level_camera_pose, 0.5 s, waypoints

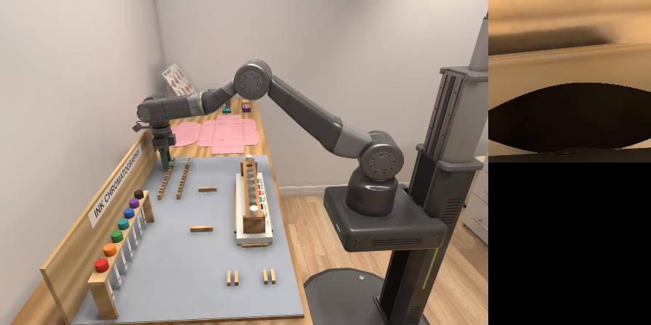R -308 502 991, 0 100 0, -2 0 100, 29. Base. Camera 539, -1 46 89, 100 3 0
R423625498500600500498500600029 B500500500

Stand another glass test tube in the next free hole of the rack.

R423625498500600500498500600000
